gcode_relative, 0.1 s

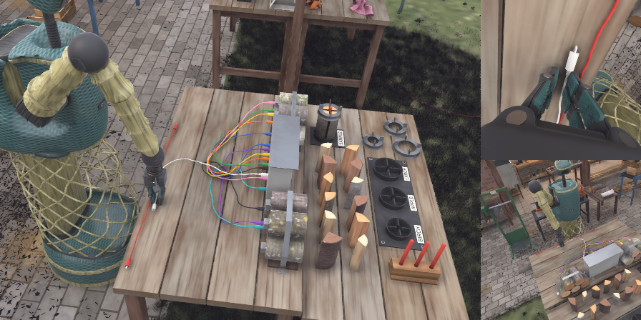R 533 -270 20, -1 1 -100, -99 -15 1, 20. Base. Camera 1082 -1440 1405, -14 72 -68, 97 22 5

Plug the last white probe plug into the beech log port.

G4 P0
